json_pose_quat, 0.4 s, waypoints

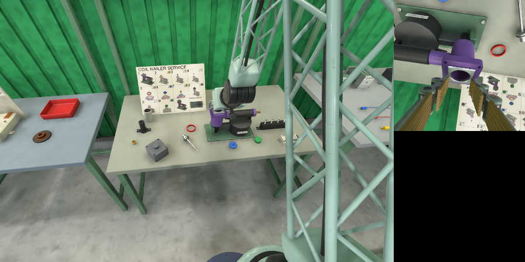R 773 -8 215, 68 -1 -73, 1 100 -1, 50. Camera 59 200 815, 67 -9 -73, -13 -99 0
{"arm": {"position": [0.773, -0.008, 0.215], "rotation": [0.367, 0.003, 0.930, -0.005], "gripper": 0.050}}

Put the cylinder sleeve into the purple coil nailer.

{"arm": {"position": [0.779, 0.006, 0.228], "rotation": [0.364, 0.004, 0.931, 0.000], "gripper": 0.070}}
